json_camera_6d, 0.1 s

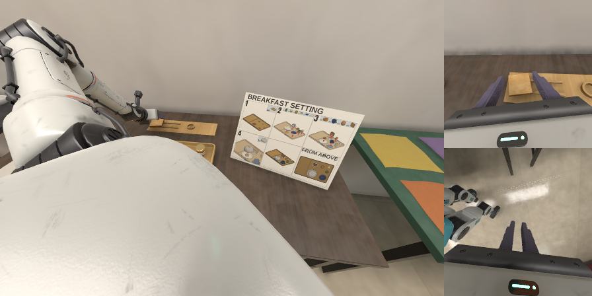R 406 444 68, 0 70 71, 88 34 -33, 18. L -383 -175 840, -8 -13 99, 100 -6 7, 80. Base. Head 54 46. Camera 1368, 0 -70 -72
{"right": {"position": [0.406, 0.444, 0.068], "rotation": [0.470, -0.630, 0.618, 0.883, 0.336, -0.328], "gripper": 0.018}, "left": {"position": [-0.383, -0.175, 0.840], "rotation": [-0.052, -0.989, -0.138, 0.996, -0.063, 0.071], "gripper": 0.080}, "base": [0.000, 0.000, 0.000], "head": [0.950, 0.801]}

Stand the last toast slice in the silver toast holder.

{"right": {"position": [0.406, 0.444, 0.068], "rotation": [0.470, -0.630, 0.618, 0.883, 0.336, -0.328], "gripper": 0.018}, "left": {"position": [-0.383, -0.170, 0.847], "rotation": [-0.053, -0.989, -0.137, 0.996, -0.062, 0.065], "gripper": 0.080}, "base": [0.000, 0.000, 0.000], "head": [0.949, 0.801]}
